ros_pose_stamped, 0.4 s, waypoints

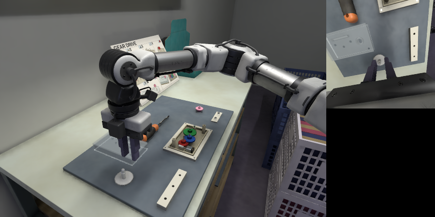R 697 157 85, -1 -1 -100, -100 -5 1, 22. Camera 422 442 418, 46 -75 -47, -85 -52 0
pose: {position: {x: 0.6966, y: 0.1572, z: 0.0855}, orientation: {x: 0.726, y: -0.688, z: 0.000, w: 0.004}}
gripper: {position: 0.0223}

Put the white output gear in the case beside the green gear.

pose: {position: {x: 0.7039, y: 0.1817, z: 0.0739}, orientation: {x: 0.722, y: -0.691, z: 0.000, w: 0.004}}
